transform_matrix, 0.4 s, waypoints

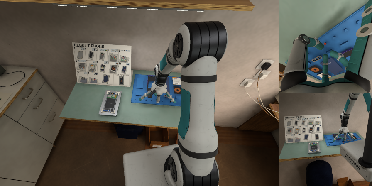R 534 -42 50, 0 -1 -100, 97 -26 1, 26, tips 0 -21 133, 113 -36 129, 13 17 133, -12 17 133, -111 -36 131. Base. Camera 16 174 817, 60 -10 -80, -17 -99 0
matrix: 0.257 0.966 0.004 0.534 0.966 -0.257 -0.005 -0.042 -0.004 0.005 -1.000 0.050; gripper: 0.026; thumb: 0.000 -0.021 0.133; index: 0.113 -0.036 0.129; middle: 0.013 0.017 0.133; ring: -0.012 0.017 0.133; little: -0.111 -0.036 0.131
base: 0.000 0.000 0.000

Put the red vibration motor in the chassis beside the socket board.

matrix: 0.257 0.966 0.004 0.533 0.966 -0.257 -0.005 -0.042 -0.004 0.005 -1.000 0.034; gripper: 0.014; thumb: 0.000 -0.013 0.130; index: 0.111 -0.036 0.131; middle: 0.008 0.011 0.130; ring: -0.008 0.011 0.130; little: -0.112 -0.036 0.130
